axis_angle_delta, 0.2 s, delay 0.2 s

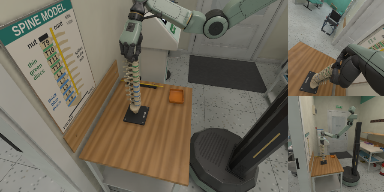R 595 394 418, 0 0 -100, -23 97 0, 10, tips 22 35 128, 24 76 130, 8 52 87, -14 48 77. Base. Camera 164 888 825, 43 -56 -71, -80 -60 -1

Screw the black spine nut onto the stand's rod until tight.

position: -0.1 -0.2 0.0; rotation: 0.00 0.00 -1.00 36.6; gripper: 0.0; thumb: 0.1 1.0 -0.3; index: 0.2 -1.0 -0.4; middle: 0.0 0.0 -0.6; ring: 0.0 0.0 -0.5
base: 0.0 0.0 0.0
